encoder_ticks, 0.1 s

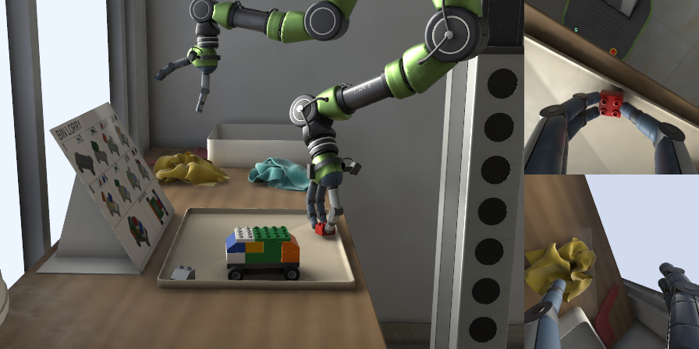R joints 18 17 83 6 -106 -4, 624 -369 253, 58 -5 -81, 78 -25 57, 126, tips 0 -75 146, 12 74 147, -12 74 147. L joints -29 -17 83 -23 -99 -34, 249 178 32, 0 0 -100, -41 91 0, 25, tips 0 19 144, 12 -22 147, -12 -23 147. Torso joints 815. Base. Camera 360 1599 453, 2 -98 -22, -100 -2 1
2258,2246,2994,2118,846,2004,126,0,-75,146,12,74,147,-12,74,147,1722,1852,2998,1784,921,1658,25,0,19,144,12,-22,147,-12,-23,147,815,0,0,2048

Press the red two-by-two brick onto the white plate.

2258,2246,2994,2118,846,2004,126,0,-75,146,12,74,147,-12,74,147,1766,1835,3060,1750,902,1589,10,0,-10,129,12,6,135,-12,5,135,815,0,0,2048
